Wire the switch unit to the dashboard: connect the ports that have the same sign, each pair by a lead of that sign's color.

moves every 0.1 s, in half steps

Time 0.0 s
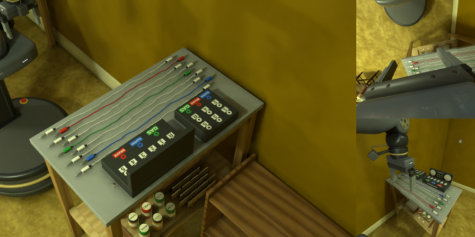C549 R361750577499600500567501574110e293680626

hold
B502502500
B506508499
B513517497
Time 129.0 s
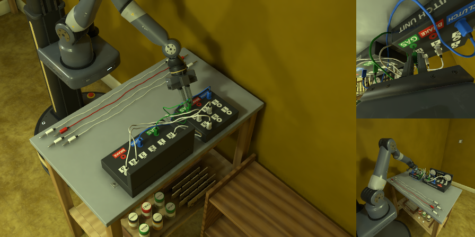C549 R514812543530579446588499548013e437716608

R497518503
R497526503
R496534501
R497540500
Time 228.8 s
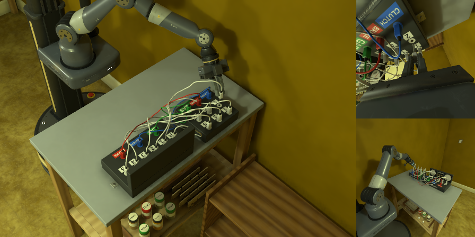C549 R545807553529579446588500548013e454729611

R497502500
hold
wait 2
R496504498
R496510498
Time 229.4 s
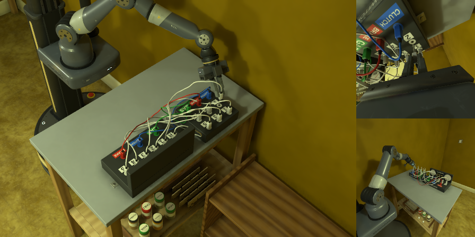C549 R545808552529579446588500548013e454730611

R496512498
R497510500
R497512500
R497514500
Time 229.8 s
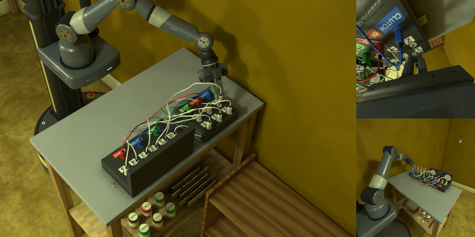C549 R545811552529579446588500548013e455731611

hold
hold
hold
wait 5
R496506498
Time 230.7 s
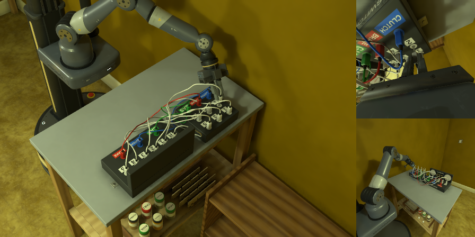C549 R545812552529579447588500548013e455731610

R496516498
R496522498
R496526498
R496526498
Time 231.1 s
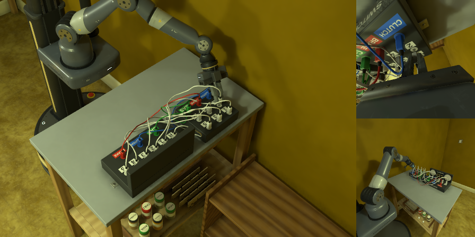C549 R545815552530579446588499548013e456732610

R496534498
R497538497
R497538497501502501500
hold
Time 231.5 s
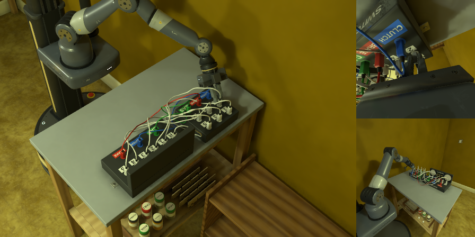C549 R545818552530578446588499548013e457733610

R496530498
R496516498
R496502498
R496496498
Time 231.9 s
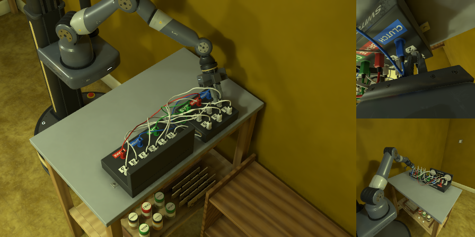C549 R545818552530579446588500548013e456733610

R496494498
hold
R496492498
hold
hold
R497498500500500500500
hold
hold
hold
R497498500
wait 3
R497498500500500500510
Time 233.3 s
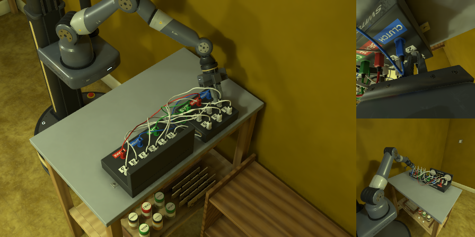C549 R545818552529579446588500548013e457733610

hold
hold
hold
R496492504
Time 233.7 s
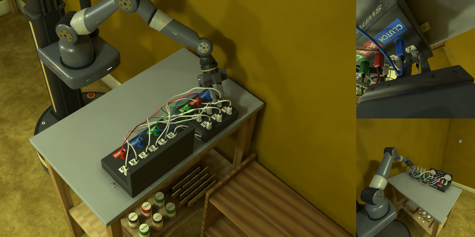C549 R545818552529579446588500548023e457733610

R488470517500502500500
R478446532500502500540
R467424547500500500540
R463416557500500500540
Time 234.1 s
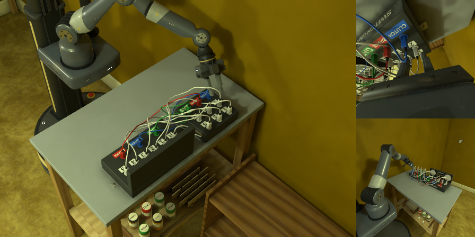C549 R541808558529579446588500547037e451725614

R457414562500500500533
R452418560
R445420562
R444428557
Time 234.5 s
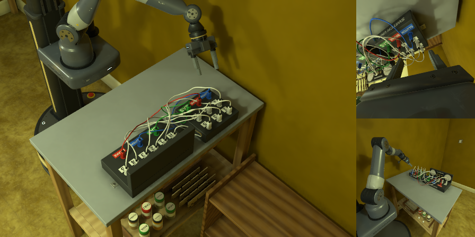C549 R533792570529579446588500548068e438713623

R452442548
R463458534
R480478516
hold
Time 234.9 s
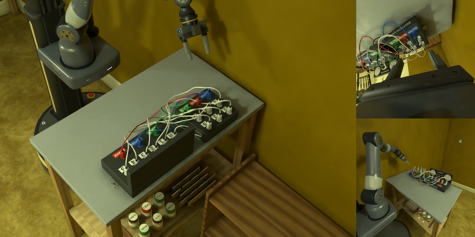C549 R524781580529579446588500547070e428707627

R500498500
hold
hold
hold
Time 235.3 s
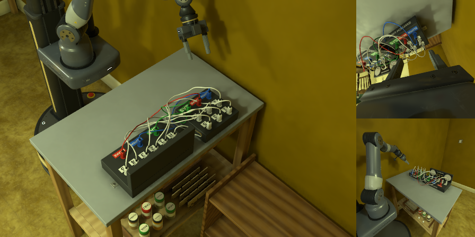C549 R524781580529579446588500547070e428707627

hold
hold
hold
hold
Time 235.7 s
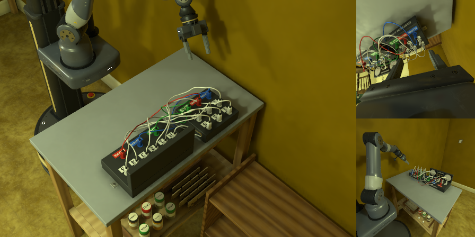C549 R524781580529579446588500547070e428707627

hold
hold
hold
hold
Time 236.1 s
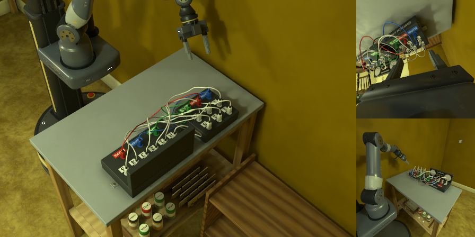C549 R524781580529579446588500547070e428707627

done
